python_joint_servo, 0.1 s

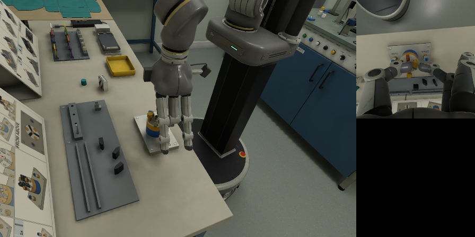R joints -17 32 11 104 -22 52 -55, 550 232 937, 0 0 -100, 29 96 0, 12, tips 0 -19 158, 30 115 166, 0 17 160, -30 114 165. Torso joints 775. Base. Camera 841 601 1357, -51 -55 -66, -81 56 16
arm.servo_j([-0.289, 0.567, 0.192, 1.810, -0.384, 0.908, -0.956])
arm.gripper.move(0.012)
arm.move_thumb(0.000, -0.019, 0.158)
arm.move_index(0.030, 0.115, 0.166)
arm.move_middle(0.000, 0.017, 0.160)
arm.move_ring(-0.030, 0.114, 0.165)
torso.move(0.775)
base.move(0.000, 0.000, 0.000)

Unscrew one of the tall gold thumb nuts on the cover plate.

arm.servo_j([-0.372, 0.561, 0.088, 1.810, -0.304, 0.901, -0.555])
arm.gripper.move(0.013)
arm.move_index(0.030, 0.119, 0.162)
arm.move_ring(-0.030, 0.119, 0.162)
